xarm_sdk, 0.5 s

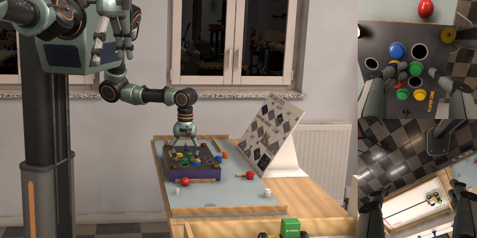R 328 -401 534, 0 0 -100, 0 100 0, 126, tips 0 -75 146, 12 74 147, -12 74 147. L 288 303 78, 0 1 -100, -91 -42 0, 43, tips 0 32 145, 12 -28 146, -12 -29 146. Base. Camera 802 -1376 649, -30 93 -23, 95 31 2
right.set_servo_cartesian([328.3, -400.7, 533.8, 180.0, -0.1, -180.0])
right.set_gripper_position(850)
right.move_thumb(0.0, -74.9, 145.6)
right.move_index(11.5, 73.7, 146.7)
right.move_middle(-11.5, 73.7, 146.7)
left.set_servo_cartesian([288.3, 303.2, 77.8, -180.0, 0.3, -65.1])
left.set_gripper_position(289)
left.move_thumb(0.0, 31.7, 145.4)
left.move_index(11.5, -27.9, 145.9)
left.move_middle(-11.5, -28.5, 146.3)
base.move(0.0, 0.0, 0.0)

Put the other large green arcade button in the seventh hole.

right.set_servo_cartesian([329.3, -400.1, 533.8, 180.0, -0.1, -180.0])
left.set_servo_cartesian([293.1, 305.7, 94.4, -176.6, -0.2, -65.1])
left.set_gripper_position(350)
left.move_thumb(0.0, 31.1, 144.8)
left.move_index(11.5, -37.9, 147.9)
left.move_middle(-11.5, -35.5, 147.3)
base.move(0.1, 0.1, 0.0)
